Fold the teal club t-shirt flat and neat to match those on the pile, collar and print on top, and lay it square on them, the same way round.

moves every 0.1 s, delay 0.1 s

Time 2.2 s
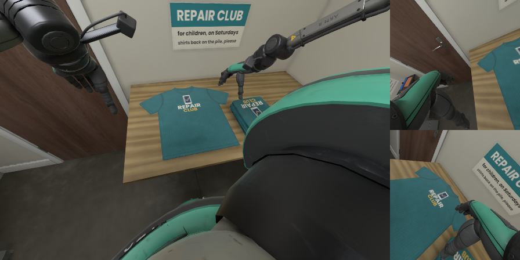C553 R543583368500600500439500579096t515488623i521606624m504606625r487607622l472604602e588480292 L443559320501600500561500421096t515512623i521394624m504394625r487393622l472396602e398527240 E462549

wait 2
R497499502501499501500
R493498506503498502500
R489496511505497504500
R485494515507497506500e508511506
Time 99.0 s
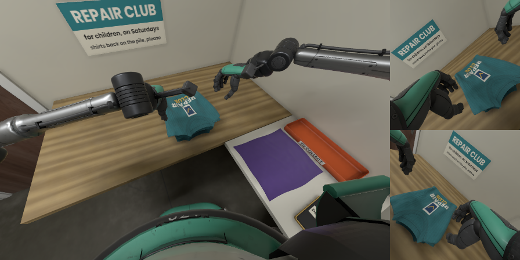C554 R528580352485599505437486576036t515521624i521572625m504572625r487573621l472574609e615523277 L476580327506599516520514403036t515479624i521428625m504428625r487428622l473425609e396550271 E491549

R486501523498500500500i500505500r500505500l500505500 L493501526i500495500l500495500
R484502526 L492502530499500499500
R481503529499500500500e476495525 L491503533499500499500e502496503
R480504530498500501500 L491503534499500498500e502496503
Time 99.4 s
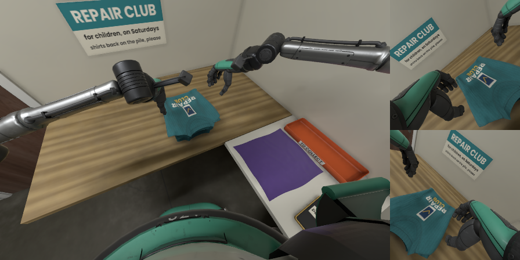C554 R523581361485599503437488576047t515516624i521578625m504578625r487579621l472580609e609522285 L473581337507599514521512403047t515484624i521422625m504422625r487421622l472419609e396550271 E491549

R479506532498500501500 L490505536e504498504
R479508532498500500500 L490508537500500498500e506502505
R478510533498500500500 L490511538499500497500e507502506
R479512532498500500500 L490512537499499497500
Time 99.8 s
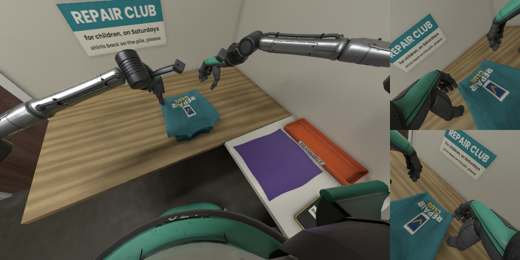C554 R514584374484599499436490577048t515516624i521578625m504578625r487579621l472580609e597523296 L469584352509599512521510403047t515484624i521422625m504422625r487421622l472419609e398549273 E491549

R480515530498500501500 L491514535499499498500
R481515527498500501500 L493515532499500498500
R484517523498500500500 L495517528499500497500
R486517520498500500500 L496517524499499497500
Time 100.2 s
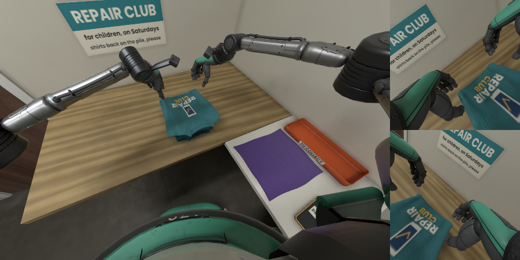C554 R506589385484599495436493577048t515516624i521578625m504578625r487579621l472580609e583528304 L466590365513599510521507403047t515484624i521422625m504422625r487421622l472419609e402550276 E491549

R488518515498500500500 L498518519499499498500
R490518511498500500500 L499518515499500498500
R492520508 L501520511
R493521506 L501521509
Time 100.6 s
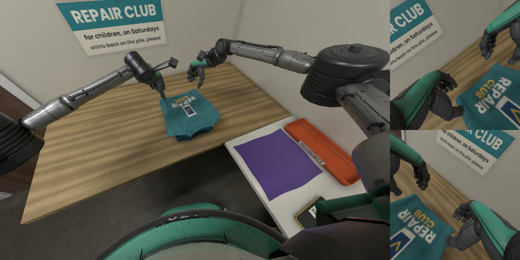C554 R502597391484598492436496577048t515516624i521578625m504578625r487579621l472580609e571534307 L466597373516598508522504403047t515484624i521422625m504422625r487421622l472419609e407553279 E491549

R494522505500500500500 L501523508499500500500e508505503
R495522504499500499500 L501522507e508504503
R496523502 L501521505
R496520501 L501520503
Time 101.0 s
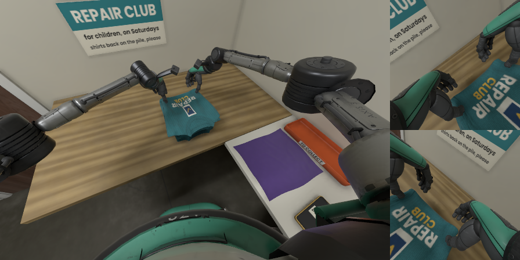C554 R499606393485598491436497576048t515516624i521578625m504578625r487579621l472580609e564540308 L466606376516599506522503402047t515484624i521422625m504422625r487421622l472419609e410555280 E491549

R498518500 L501518502500500500500
R498514499500500500500 L501515501
R499509499 L500510500499500500500
hold
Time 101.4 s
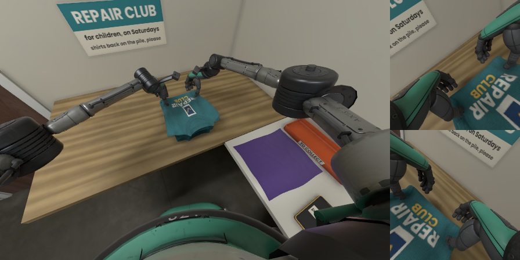C554 R498611394485598491436497577048t515516624i521578625m504578625r487579621l472580609e560544309 L466611377516598507522503402048t514485624i521422625m504422625r487421622l472419609e413557281 E491549

L500509501
Rt501498501 Lt501502501
Lt502502501
Rt501505500i500495500m500495500r500495500l500494500 L500507500t501495500i500505500m500505500r500505500l500505500
R500506501t501505500 L500506500t501495500
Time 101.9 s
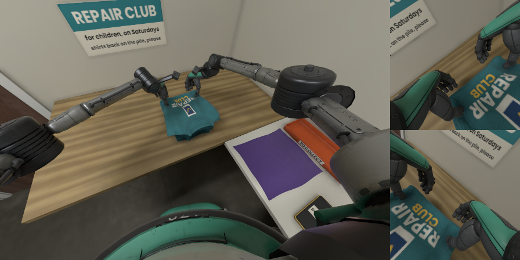C554 R498611394485598490436498576048t514516624i521578625m504578625r487579621l472580609e559544309 L466611377516598505521502402047t514484624i521422625m504422625r487421622l472419609e413557281 E491549

R500505501i500495500m500495500r500495500l500494500 L499504501m500505500r500505500l500505500
R500504501i500495500m500495500r500495500l500494500 Lt501496500i500504500m500505500r500506500l500505500
R500504501t501505500i500495500m500495500r500495500l500494500 L499503502i500504500m500505500r500506500l500505500
R500503501t501501500i500495500m500495500r500495500l500495500 L499503501t501499500i500504500m500505500r500506500l500505500
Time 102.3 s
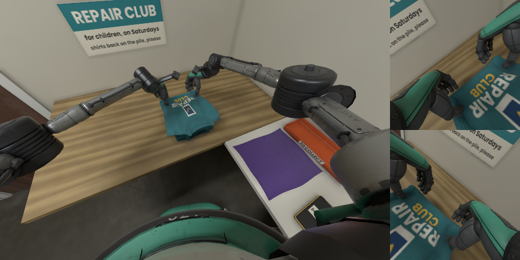C554 R498611393485598490436498576040t514517624i521572625m504572625r487572621l472573609e559544309 L466611377516599505522501402040t514482624i521428625m504428625r487427622l472426609e413557281 E491549

Ri500495500m500495500r500495500l500495500 Lt501500500i500504500m500505500r500506500l500505500
Ri500495500m500495500r500495500l501495500 L499502501i500504500m500505500r500506500l500505500
Ri500495500m500495500r500495500l501495500 Li500504500m500505500r500506500l500505500
R500502500t500501500i500495500m500495500r500495500l500495500 Li500504500m500505500r500506500l500505500
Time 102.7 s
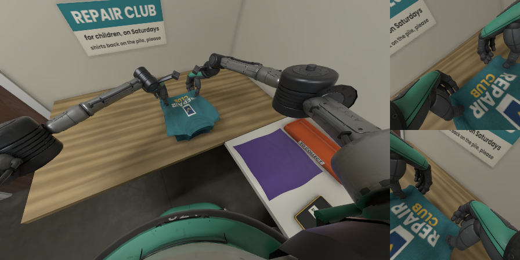C554 R499611393485598490436498577034t515517624i521565625m504565625r487566621l472566609e560544309 L466611377516599505522502402034t515483624i521433625m504435625r487435622l472432609e413557281 E491549

Ri500495500m500495500r500495500l500496500 Li500504500m500505500r500506500l500505500
Ri500495500m500495500r500495500l500495500 Li500504500m500505500r500506500l500505500
Ri500495500m500495500r500495500l500495500 Li500504500m500505500r500506500l500505500
Ri500494500m500495500r500495500l500495500 Li500504500m500505500r500506500l500505500
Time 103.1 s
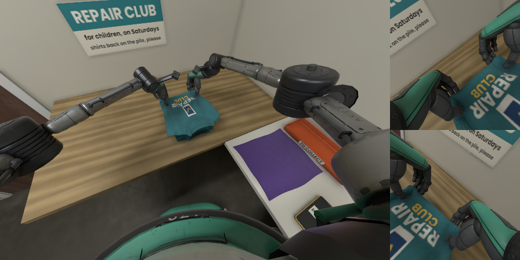C554 R499611393485598490436498576028t515517624i521559626m504559625r487560622l472560609e560544308 L466611377516599505522502402029t515484624i521438625m504441625r487443622l472439609e413557280 E491549

Ri500494500m500495500r500495500l500495500 Li500504500m500505500r500506499l500505500
Ri500494500m500495500r500495500l500495500 Li500505500m500505500r500506499l501505500
R500503501i500494499m500495500r500495500l500495500 Li500505500m500506500l501505500
Ri500493498m500495500r500495500l500495500 Li500505500m500506500l500505500
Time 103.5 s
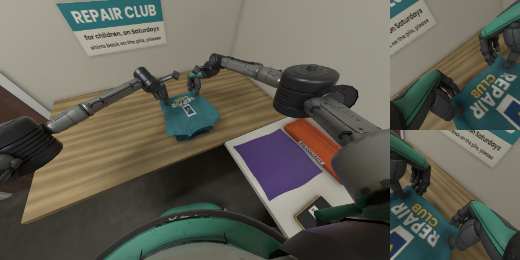C554 R499611393485598490436498576022t515517624i521553626m504553626r487553622l472553609e560544308 L466611377516599505522502402024t515484624i521443625m504447626r487450621l472445609e413557280 E491549

Rm500494500r500495500 Li500505500m500505499l500505500
Rt500517498i499494498m500497498 Li500505499
Rt502529494i498489495m500495496 Li500506499
Rt503537489i498485492m500493495 Lt500488499i500503499
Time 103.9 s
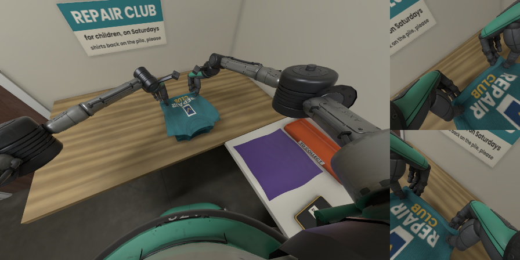C554 R499611393485598490436498577014t515518624i521547625m504548626r487548622l472549609e560544308 L466611377516599506522502402019t515484624i521449625m504452626r487453621l472451609e413557280 E491549

R500502500t502530490i499486493m501492497 Lt501477496i499507497m501505498
Lt503466492i498513494m501508496
R500502500t503528490m501491496 Lt503467490i498514494m501509496
Rt502529489 Lt503470490
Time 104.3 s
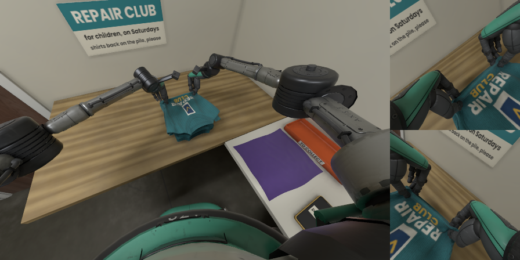C554 R498611393485598490436498577003t516529624i520547625m506548625r487547622l472549609e560544308 L466611377516599506522502402003t516472623i520455624m504453625r487453621l472451609e413557280 E491549

Lt503471489i500514493
Rt503530489 Lt503470489
hold
R500503500
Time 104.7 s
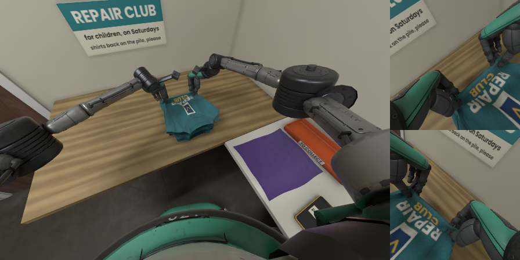C554 R498611393485598491436497576003t516530624i520547625m502547625r487547622l472549609e560544308 L466611377516599506522502402002t516469624i521453625m503452626r487453621l472451609e413557280 E491549

Ri498483492 Li498517492
R500502500
L499503500
Rt502531488
R500503500
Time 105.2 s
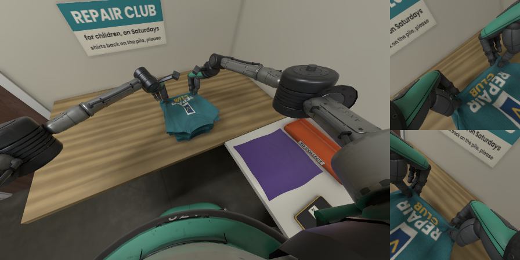C554 R499611393485598491436497576003t516530624i522547625m502547625r487547622l472549609e560544308 L466611377516599506522502402001t516469624i522452625m503452627r487453621l472451609e413557280 E491549

hold
hold
R500502500
hold
hold
R500503500 L499502500
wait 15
R500497500 L500497500500499500500
R501492499 L500492499
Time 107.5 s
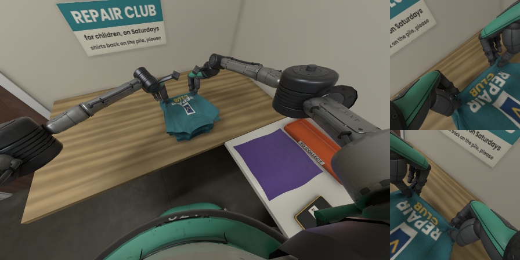C554 R498611393485598491436497577003t516530624i522547625m502547626r487547622l472549609e560544308 L466611377516599506522502402001t516469624i522452625m503452627r487453621l472451609e412557280 E491549

R501487499501499500500 L501487499501499500500
R502483498 L501483498
R501479496 L502479496501499500500
R502477495 L502477495501499500500
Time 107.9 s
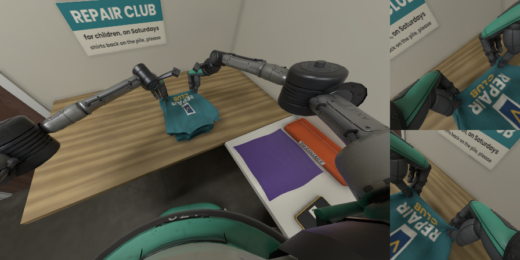C554 R499607392485598491435497576003t516530624i522547625m502547626r487547622l472549609e563542308 L467607376516598507523503403001t516469624i522453625m503452627r487453621l472451609e411556280 E491549

R502475493501499501500 L504476494
R504474491 L504474493501500500500
R505471489501500501500e523481496 L505471490502500501500
R506469487e523479495 L505469487
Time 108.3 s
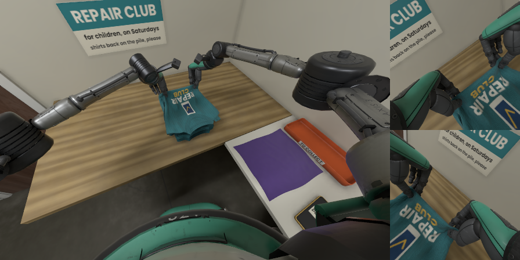C554 R500597390484598492435496575003t516530624i522547625m502547626r487547622l472549609e570537308 L468597374516598508524504403001t516469624i522453625m503452627r487453621l472451609e410554280 E491549

R506467485501500501500e524479494 L506468484501500500500e491488499
R507467483501500501500 L506468483501500500500e491487499
R507467482501500501500 L506467482
R506467481501500501500 L506468481501500501500
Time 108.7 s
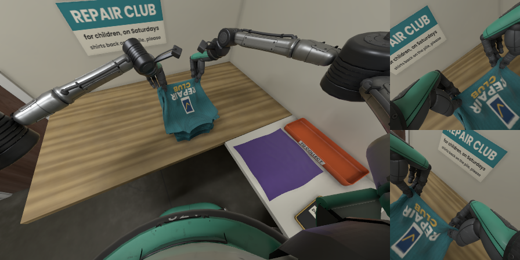C554 R502584384483598494435493576003t516530624i522547625m502547626r487547622l472549609e580528305 L470584368516598511524507403001t516469624i522453625m503452627r487453621l472451609e406549279 E491549

R504469482501499501500 L504469480502499501500
R502470482501499502500 L504471480502498501500
R500472482501498502500i497484492 L502472479502497500500
R499473481501497502500 L501473478502496500500
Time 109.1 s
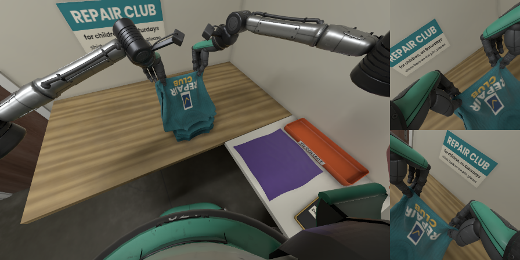C554 R504572377481598496435491575003t516530624i522547625m502547626r487547622l472549609e588523301 L472572361514598514525510404001t516469624i522453625m503452627r487453621l472451609e403546279 E491549

R497474480501496502500e510489493 L499475476502496501500
R496476479501496502500 L498476476502496501500
R495478479501496501500 L497478476501496501500
R494481480501496501500t502530488 L497480476501496501500
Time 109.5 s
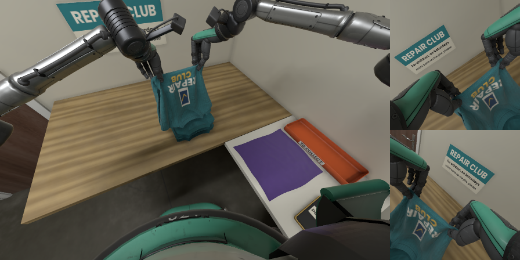C554 R503562370479598497432487572002t516531624i521548625m502547626r487547622l472549609e593519298 L471562352513598518530513406001t516469624i522453625m503452627r487453621l472451609e401543277 E491549

R494481482501497501500 L497482477501496501500
R494483482501498501500 L496484478501497501500e494491497
R494485483501498501500 L496486480501497501500
R494487485501498501500 L496487481501497500500
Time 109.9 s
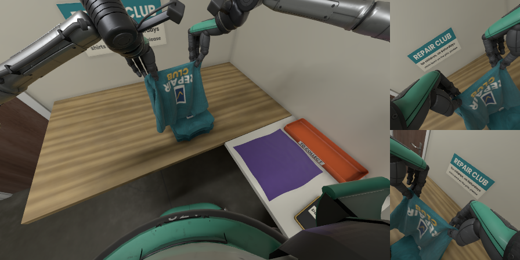C554 R500555362478597498429485569002t516531624i521548625m502547626r487547622l472549609e595517296 L470555343511597520535515408001t516469624i522453625m503452627r487453621l472451609e399540276 E491549

R495489487501498501500 L497490484501498500500
R496492489500498501500 L497492487501498500500
R498495493 L498495492
hold
